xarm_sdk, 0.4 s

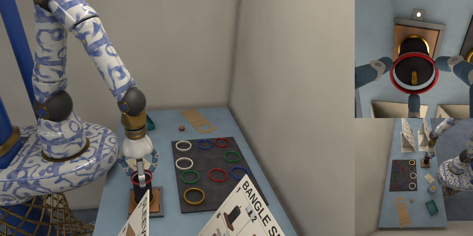R 326 -150 129, 1 -1 -100, 92 -38 1, 64, tips 0 -39 146, 35 20 147, -35 20 146. Base. Camera 395 -754 673, 7 86 -50, 100 -9 -2
arm.set_servo_cartesian([325.9, -149.8, 129.2, 179.4, 0.2, 67.6])
arm.set_gripper_position(380)
arm.move_thumb(0.0, -39.2, 146.2)
arm.move_index(34.7, 19.7, 146.6)
arm.move_middle(-34.7, 20.5, 146.2)
base.move(0.0, 0.0, 0.0)

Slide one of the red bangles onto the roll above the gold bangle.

arm.set_servo_cartesian([325.7, -149.8, 92.1, 179.3, 0.2, 67.6])
arm.set_gripper_position(331)
arm.move_thumb(0.0, -36.8, 146.6)
arm.move_index(29.9, 17.5, 145.8)
arm.move_middle(-31.1, 17.7, 145.7)
base.move(0.0, -0.1, 0.0)
